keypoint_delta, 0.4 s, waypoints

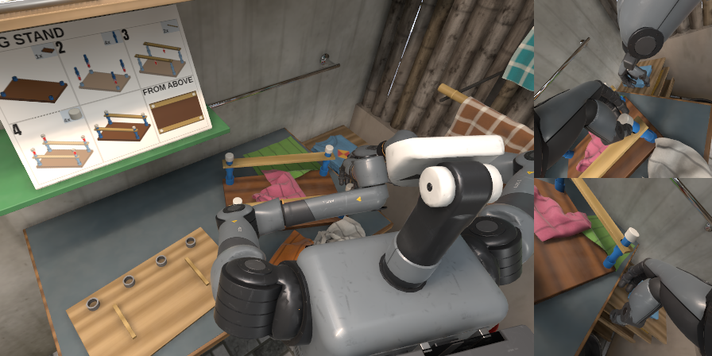R 380 853 892, 0 100 0, -63 0 78, 46, tips 17 16 123, 26 78 124, 6 78 124, -15 78 121. L 311 766 736, -1 100 9, -4 8 -100, 18, tips 17 -30 123, 25 -64 124, 6 -66 125, -14 -59 121. Base. Camera 1730, 5 71 70, 100 -7 0

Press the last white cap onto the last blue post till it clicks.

R500500500498500504502500496t500500500i500500500m500501500r500500500 L500507501501499514500501485t503475491i499516494m500511496r500499500 B500500500
